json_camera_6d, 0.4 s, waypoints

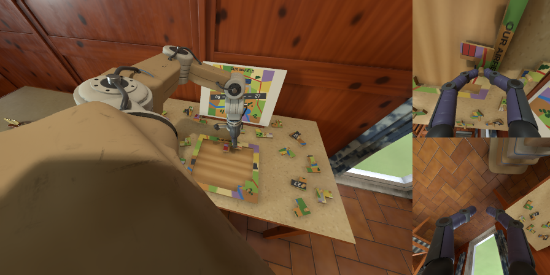R 434 353 94, 0 62 78, -51 -67 54, 18, tips 0 -17 146, 0 17 147. L 137 26 698, 14 62 77, -2 -78 63, 6, tips 0 12 145, 0 -11 146. Base. Head 59 51. Camera 613, 0 -62 -78
{"right": {"position": [0.434, 0.353, 0.094], "rotation": [-0.861, 0.398, -0.316, -0.508, -0.673, 0.537], "gripper": 0.018, "thumb": [0.000, -0.017, 0.146], "index": [0.000, 0.017, 0.147]}, "left": {"position": [0.137, 0.026, 0.698], "rotation": [-0.990, 0.099, 0.098, -0.016, -0.778, 0.628], "gripper": 0.006, "thumb": [0.000, 0.012, 0.145], "index": [0.000, -0.011, 0.146]}, "base": [0.000, 0.000, 0.000], "head": [1.037, 0.895]}

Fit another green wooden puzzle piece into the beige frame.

{"right": {"position": [0.434, 0.353, 0.094], "rotation": [-0.861, 0.398, -0.316, -0.508, -0.673, 0.537], "gripper": 0.018, "thumb": [0.000, -0.018, 0.146], "index": [0.000, 0.017, 0.147]}, "left": {"position": [0.138, 0.027, 0.698], "rotation": [-0.990, 0.098, 0.102, -0.013, -0.779, 0.627], "gripper": 0.000, "thumb": [0.000, 0.001, 0.141], "index": [0.000, 0.003, 0.139]}, "base": [0.000, 0.000, 0.000], "head": [1.037, 0.895]}
